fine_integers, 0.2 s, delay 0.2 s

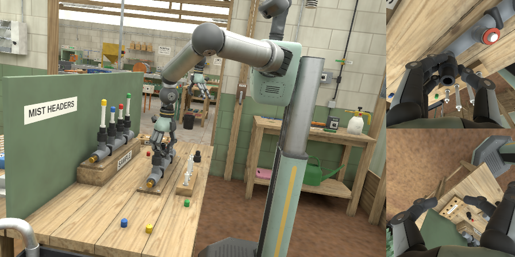R 436 -401 283, 0 0 -100, -78 62 0, 47, tips 0 -33 129, 23 103 129, 0 31 130, -23 103 129. L 467 279 116, -1 1 -100, -69 -72 0, 31, tips 0 20 144, 23 -15 144, 0 -28 147, -23 -12 144. Base. Camera 238 1387 483, 10 -97 -22, -98 -13 12
43568,-40087,28269,-13622,28250,0,4699,0,-3346,12886,2303,10277,12896,0,3123,13048,-2303,10271,12886,46673,27938,11607,-29112,11710,110,3081,0,2040,14398,2303,-1470,14441,0,-2811,14723,-2303,-1233,14369,0,0,0

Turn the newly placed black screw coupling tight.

43583,-40053,28297,-13621,28246,-2,4692,0,-3336,12895,2303,10284,12888,0,3133,13038,-2303,10279,12878,46810,28105,11546,-29256,11341,122,1725,0,1940,14398,2303,-1369,14441,0,-2710,14723,-2303,-1132,14368,-1,-3,-4
